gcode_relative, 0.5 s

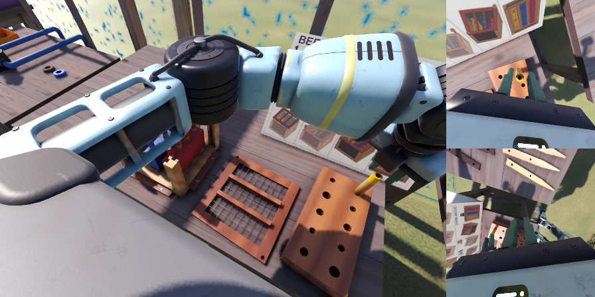R 440 -366 301, 0 0 -100, -86 -51 0, 14. L 537 -151 136, 24 -17 -96, -60 -80 -1, 29. Base. Head 29 51. Camera 188 36 483, 55 30 -78, 48 -88 0

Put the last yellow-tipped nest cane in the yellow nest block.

T2 G91 G1 X0.6 Y0.1 Z-32.3
